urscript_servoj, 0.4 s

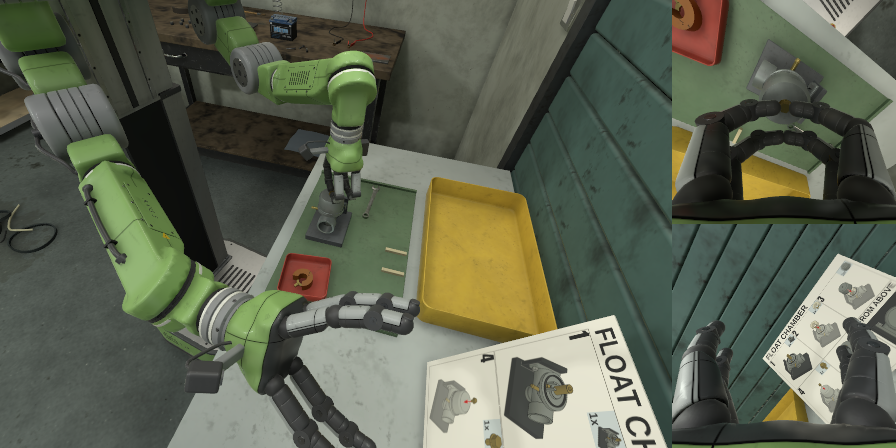R joints 25 -33 94 24 123 -31 37, 671 -357 293, 99 -1 11, 9 -59 -80, 126, tips 18 -74 147, 18 74 147, -18 74 147, -18 -74 147. L joints -22 -18 74 55 123 144 95, 457 46 118, -1 0 -100, -65 76 1, 7, tips 18 12 131, 18 -11 131, -18 -6 130, -18 6 130. Torso joints 734. Base. Camera 657 -460 591, -26 64 -72, 90 43 7
servoj([0.4340, -0.5710, 1.6357, 0.4174, 2.1498, -0.5470, 0.6431]) # right
rq_move(0) # right
set_thumb([0.018, -0.074, 0.147]) # right
set_index([0.018, 0.074, 0.147]) # right
set_middle([-0.018, 0.074, 0.147]) # right
set_ring([-0.018, -0.074, 0.147]) # right
servoj([-0.3831, -0.3116, 1.2872, 0.9571, 2.1419, 2.5172, 1.6664]) # left
rq_move(240) # left
set_thumb([0.018, 0.012, 0.131]) # left
set_index([0.018, -0.011, 0.131]) # left
set_middle([-0.018, -0.006, 0.130]) # left
set_ring([-0.018, 0.006, 0.130]) # left
set_torso([0.734])
set_base([0.000, 0.000, 0.0000])

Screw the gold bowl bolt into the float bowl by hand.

servoj([0.4334, -0.5601, 1.5961, 0.4486, 2.1449, -0.5453, 0.6474]) # right
servoj([-0.4138, -0.3187, 1.3917, 0.7915, 2.2440, 2.3764, 0.8664]) # left
rq_move(255) # left
set_thumb([0.018, 0.008, 0.129]) # left
set_index([0.018, -0.004, 0.128]) # left
set_middle([-0.018, -0.003, 0.128]) # left
set_ring([-0.018, 0.003, 0.128]) # left
set_torso([0.739])
set_base([0.000, 0.000, 0.0002])
